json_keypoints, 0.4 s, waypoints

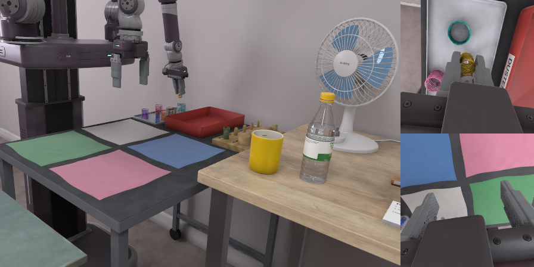R 349 -13 246, 0 0 -100, 0 -100 0, 94. L 75 528 116, 1 27 -96, 100 -4 0, 21. Base. Camera 1158 -701 421, -58 76 -30, 78 62 7
{"right": {"points": [349.2, -12.6, 365.7, 349.1, 44.2, 245.6, 349.1, -69.8, 245.8]}, "left": {"points": [74.0, 495.5, 232.0, 95.9, 526.7, 116.4, 54.7, 528.4, 116.4]}, "base": [0.0, 0.0, 0.000]}

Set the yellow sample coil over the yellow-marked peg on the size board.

{"right": {"points": [350.1, -12.1, 364.9, 350.0, 44.7, 244.8, 350.0, -69.3, 244.9]}, "left": {"points": [226.7, 511.9, 232.5, 258.3, 532.0, 116.9, 224.3, 549.3, 116.9]}, "base": [0.1, -0.1, 0.000]}
